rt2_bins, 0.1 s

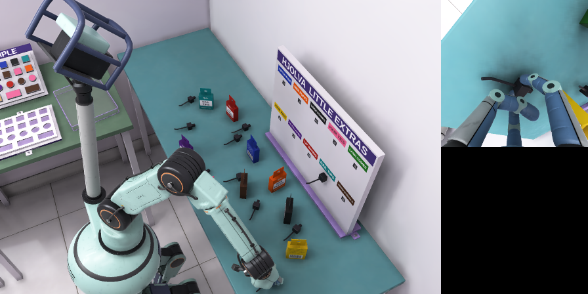R 324 -363 838, 25 9 -96, 90 34 26, 29, tips 0 28 102, 18 9 148, -18 9 148. Base. Camera -35 -839 2231, 26 59 -76, 91 -42 -2

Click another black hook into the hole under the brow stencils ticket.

0 128 128 128 128 128 128 229 128 128 128 128 128 128 128 128 128 128 128 128
